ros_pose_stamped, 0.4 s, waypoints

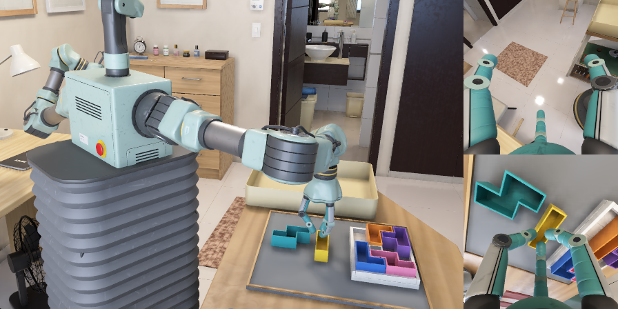R 310 -484 75, 0 -1 -100, 58 -82 1, 16, tips 0 -16 147, 14 8 146, -14 8 147. L 312 540 272, 75 -34 -56, -15 -92 35, 142, tips 0 82 147, 71 -41 147, -71 -41 147. Base. Camera -563 -1094 655, 63 69 -34, 74 -67 2
right_pose: {position: {x: 0.3102, y: -0.4838, z: 0.0745}, orientation: {x: 0.953, y: 0.304, z: -0.001, w: 0.004}}
right_gripper: {position: 0.0163}
right_thumb: {thumb_x: 0.0000, thumb_y: -0.0161, thumb_z: 0.1466}
right_index: {index_x: 0.0138, index_y: 0.0085, index_z: 0.1465}
right_middle: {middle_x: -0.0138, middle_y: 0.0084, middle_z: 0.1466}
left_pose: {position: {x: 0.3125, y: 0.5396, z: 0.2716}, orientation: {x: 0.884, y: 0.008, z: 0.425, w: 0.194}}
left_gripper: {position: 0.1421}
left_thumb: {thumb_x: 0.0000, thumb_y: 0.0820, thumb_z: 0.1466}
left_index: {index_x: 0.0711, index_y: -0.0411, index_z: 0.1465}
left_middle: {middle_x: -0.0711, middle_y: -0.0411, middle_z: 0.1465}
base: {forward: 0.0000, left: 0.0000, turn_left: 0.000}

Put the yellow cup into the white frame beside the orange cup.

right_pose: {position: {x: 0.3100, y: -0.4826, z: 0.0413}, orientation: {x: 0.953, y: 0.304, z: 0.000, w: 0.002}}
right_thumb: {thumb_x: 0.0000, thumb_y: -0.0161, thumb_z: 0.1464}
right_index: {index_x: 0.0140, index_y: 0.0084, index_z: 0.1464}
right_middle: {middle_x: -0.0148, middle_y: 0.0085, middle_z: 0.1464}
left_pose: {position: {x: 0.3122, y: 0.5394, z: 0.2718}, orientation: {x: 0.884, y: 0.008, z: 0.425, w: 0.194}}
base: {forward: -0.0001, left: 0.0000, turn_left: 0.000}
